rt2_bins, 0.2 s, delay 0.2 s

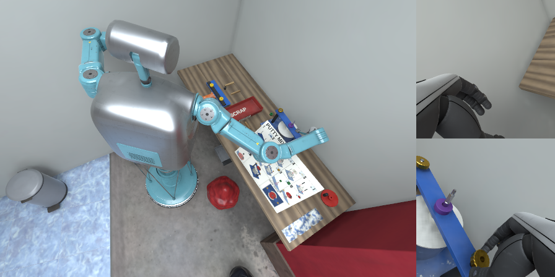R 224 -790 167, 0 0 -100, 88 -48 0, 13, tips 15 27 124, 15 65 125, 7 45 63. L 423 132 277, 3 1 -100, -96 -29 -3, 46, tips 16 -16 125, 22 -77 125, 4 -77 125. Base. Camera -416 -295 1107, 46 4 -88, 23 -97 8

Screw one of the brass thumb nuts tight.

0 128 128 125 128 128 128 255 128 128 128 128 128 128 128 128 128 128 128 128 128 128 128 132 128 128 128 128 128 128 128 128 128 128 128 128
